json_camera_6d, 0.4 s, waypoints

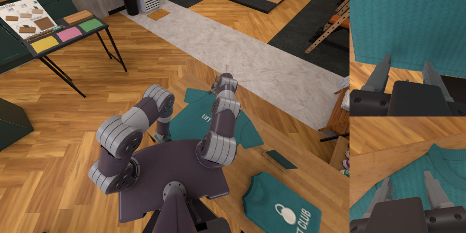R 367 -204 1030, 19 26 95, 71 63 -32, 59. L -67 187 833, 0 46 89, 71 63 -32, 60. Base. Camera 862, 0 -45 -89
{"right": {"position": [0.367, -0.204, 1.030], "rotation": [0.677, -0.734, 0.062, 0.711, 0.628, -0.317], "gripper": 0.059}, "left": {"position": [-0.067, 0.187, 0.833], "rotation": [0.704, -0.630, 0.329, 0.710, 0.626, -0.322], "gripper": 0.060}, "base": [0.000, 0.000, 0.000]}

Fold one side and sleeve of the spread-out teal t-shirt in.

{"right": {"position": [0.368, -0.200, 1.045], "rotation": [0.677, -0.734, 0.062, 0.711, 0.628, -0.316], "gripper": 0.059}, "left": {"position": [-0.068, 0.196, 0.849], "rotation": [0.704, -0.630, 0.328, 0.710, 0.626, -0.322], "gripper": 0.060}, "base": [0.000, 0.000, 0.000]}
